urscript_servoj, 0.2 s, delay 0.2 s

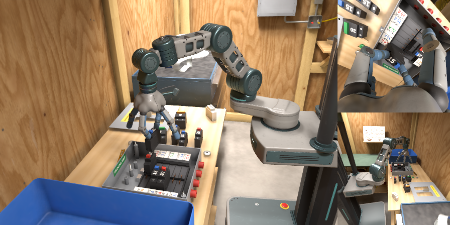R joints 23 -65 31 70 2 78 -33, 554 240 178, 1 0 -100, 30 96 0, 38, tips 0 -28 156, 98 0 156, 0 29 157, -99 0 155. Torso joints 564. Base. Camera 331 1069 704, 17 -87 -47, -99 -16 -6
servoj([0.3943, -1.1313, 0.5484, 1.2201, 0.0370, 1.3698, -0.5691])
rq_move(195)
set_thumb([0.000, -0.028, 0.156])
set_index([0.098, 0.000, 0.156])
set_middle([0.000, 0.029, 0.157])
set_ring([-0.099, 0.000, 0.155])
set_torso([0.564])
set_base([0.000, 0.000, 0.0000])

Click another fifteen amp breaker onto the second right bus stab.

servoj([0.3701, -1.1570, 0.5742, 1.2311, 0.0195, 1.3410, -0.6865])
rq_move(219)
set_thumb([0.000, -0.010, 0.148])
set_index([0.097, 0.000, 0.156])
set_middle([0.000, 0.002, 0.142])
set_ring([-0.097, 0.000, 0.156])
set_base([0.000, 0.000, 0.0004])
